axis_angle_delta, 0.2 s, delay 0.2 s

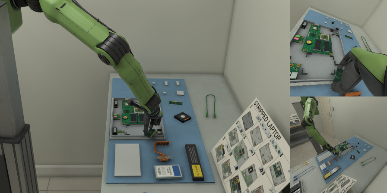R 129 -575 54, 0 13 -99, 94 -33 -5, 27, tips 15 18 124, 16 76 125, 7 45 64, -10 42 58. Base. Camera -1206 -657 978, 87 7 -49, 10 -99 4

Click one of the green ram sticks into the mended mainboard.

position: 0.0 0.0 0.0; rotation: 0.88 0.26 0.41 0.1; gripper: 1.2; thumb: 0.0 0.6 -0.1; index: 0.0 -0.6 0.0; middle: 0.0 0.0 0.0; ring: 0.0 -0.1 0.1
base: -5.5 -0.6 13.4
